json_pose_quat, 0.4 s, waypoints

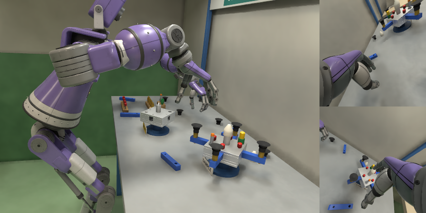R 433 -369 252, 0 0 -100, 100 0 0, 96, tips 15 -12 123, 21 106 124, 4 106 125, -13 107 122. L 576 4 100, 0 0 -100, -70 71 0, 36, tips 15 -21 124, 24 -72 125, 6 -72 125, -10 -40 66. Base. Camera 187 -1102 468, 16 94 -31, 99 -15 6
{"right": {"position": [0.433, -0.369, 0.252], "rotation": [0.000, -0.707, -0.707, 0.000], "gripper": 0.096, "thumb": [0.015, -0.012, 0.123], "index": [0.021, 0.106, 0.124], "middle": [0.004, 0.106, 0.125], "ring": [-0.013, 0.107, 0.122]}, "left": {"position": [0.576, 0.004, 0.100], "rotation": [0.000, 0.381, -0.924, -0.001], "gripper": 0.036, "thumb": [0.015, -0.021, 0.124], "index": [0.024, -0.072, 0.125], "middle": [0.006, -0.072, 0.125], "ring": [-0.010, -0.040, 0.066]}, "base": [0.000, 0.000, 0.000]}

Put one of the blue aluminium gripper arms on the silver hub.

{"left": {"index": [0.023, -0.072, 0.125], "ring": [-0.010, -0.040, 0.067]}, "base": [0.070, -0.043, 0.055]}
